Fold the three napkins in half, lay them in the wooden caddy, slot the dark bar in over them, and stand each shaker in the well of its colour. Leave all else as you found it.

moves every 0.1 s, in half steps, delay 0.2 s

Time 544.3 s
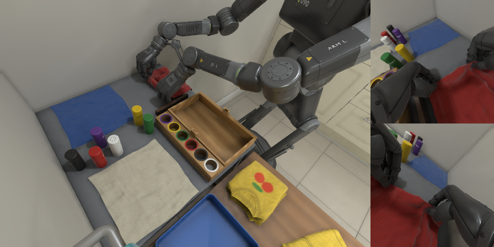C551 R468648433491598484425483436000t517540624i523551626m508550626r487547622l473549609e561603490 L491648408491594534580486558000t517455623i522443626m504449624r488452622l472450609e573580353

R474498474 L474500474
R474500474 L474500474
R476498475 L476498478
R478496479 L478498479
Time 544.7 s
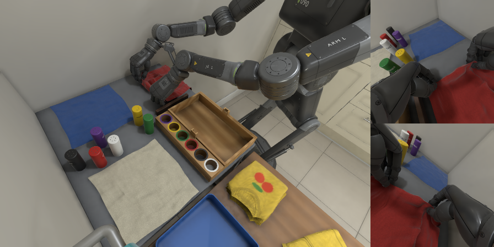C551 R462649428491598484425483436000t517540624i523551626m508550626r487547622l473549609e555600484 L485649402491594534580486558000t517455623i522443626m504449624r488452622l472450609e571578354

R481496481 L480498480
R483498482 L481498481
R485498483 L485496483
R486496484 L486496484
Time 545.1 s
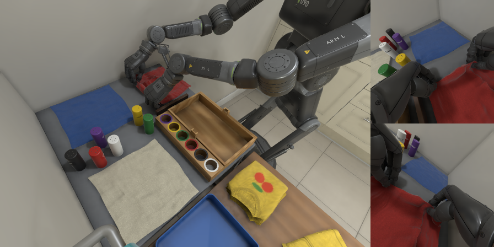C551 R457649424491598484425483436000t517540624i523551626m508550626r487547622l473549609e550596478 L480649398491594534580486558000t517455623i522443626m504449624r488452622l472450609e570577357

R489496488 L490498486
R490496489 L490498489
R495498492
hold
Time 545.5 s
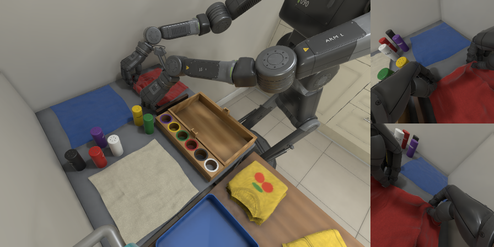C551 R454649421491598485425483436000t517540624i523551626m508550626r487547622l473549609e547593474 L477649396491593534580486558000t517455623i522443626m504449624r488452622l472450609e569576359

L504496498
hold
hold
hold
